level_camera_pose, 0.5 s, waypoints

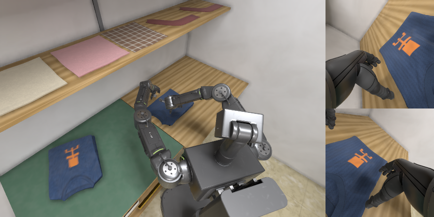R 102 850 742, -6 99 9, 62 -3 78, 76, tips 12 -5 105, 18 84 106, 3 83 105, -11 84 102, -24 82 89. L -40 849 880, -9 99 12, -63 4 -78, 75, tips 13 4 104, 18 -83 105, 3 -83 106, -10 -84 102, -23 -82 89. Base. Camera 1766, 2 75 66, 100 -2 0
R525713435494599509562497578076t500500500i500500500m500500500r500500500l500500500 L490712470491599512437504422075t500500500i500500500m500500500r500500500l500500500 B500500500

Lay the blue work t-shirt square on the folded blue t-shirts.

R525726436m500499500l500501500 L490726470491599513437504422075l500499499
